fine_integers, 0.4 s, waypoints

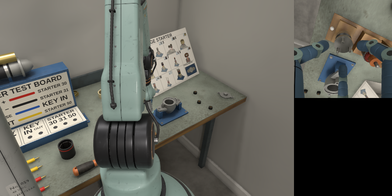R 300 -248 120, 0 0 -100, 100 -9 0, 55, tips 0 -36 147, 31 18 146, -31 18 146. Base. Camera -333 156 744, 67 -45 -59, -56 -83 -1
30031,-24846,12033,-23185,-21181,36,5537,0,-3606,14660,3089,1784,14647,-3064,1759,14649,0,0,0

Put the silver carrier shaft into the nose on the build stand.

29919,-24662,8325,-23191,-21203,26,5536,0,-3531,14584,3093,1848,14656,-3100,1766,14656,4,8,3
